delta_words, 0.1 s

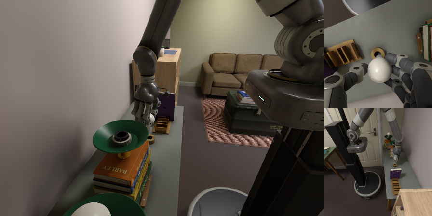R -53 370 608, 1 100 1, -52 2 -85, 47, tips 0 -33 175, 30 25 176, 0 38 179, -30 24 177. Base. Camera 510, 1 46 89, 100 -2 0

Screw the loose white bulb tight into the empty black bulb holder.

R left 2 up 58 near 14 tipaway 1 ccw 12 tipright 3 close 15t500515496i500497499m500479495r500498500 B500500500
